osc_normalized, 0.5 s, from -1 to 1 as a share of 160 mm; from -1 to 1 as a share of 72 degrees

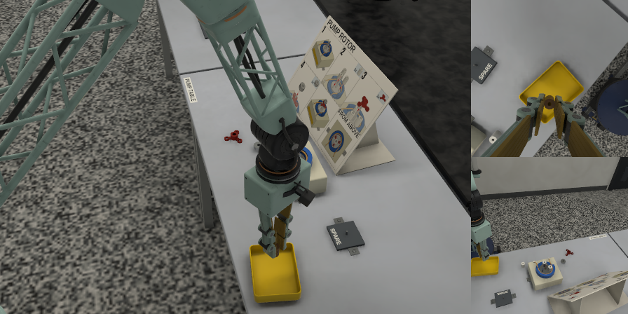R 678 201 115, -1 0 -100, -86 -51 1, 21. Camera 437 -581 1140, 14 72 -68, 97 -22 -3

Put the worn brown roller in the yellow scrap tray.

[-0.001, -0.026, -0.108, 0.000, 0.000, 0.000, 1.00]
